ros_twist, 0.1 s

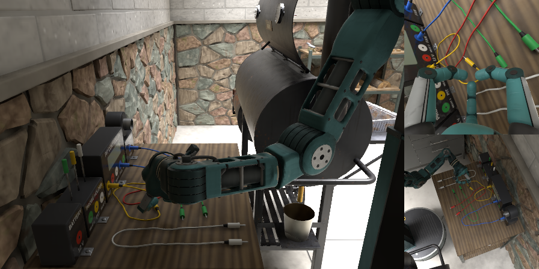R 544 -29 933, 20 -55 -81, -27 76 -59, 17, tips 0 -17 136, 14 8 136, -14 8 136. Base. Camera 493 626 1354, -8 -93 -37, -100 9 -2

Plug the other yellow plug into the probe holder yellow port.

twist: {linear: {x: 0.000, y: 0.006, z: 0.002}, angular: {x: 0.00, y: 0.00, z: 0.00}}
gripper: {position: 0.017}
thumb: {thumb_x: 0.000, thumb_y: 0.000, thumb_z: 0.000}
index: {index_x: 0.000, index_y: 0.000, index_z: 0.000}
middle: {middle_x: 0.000, middle_y: 0.000, middle_z: 0.000}
cmd_vel: {linear: {x: 0.000, y: 0.000}, angular: {z: 0.00}}
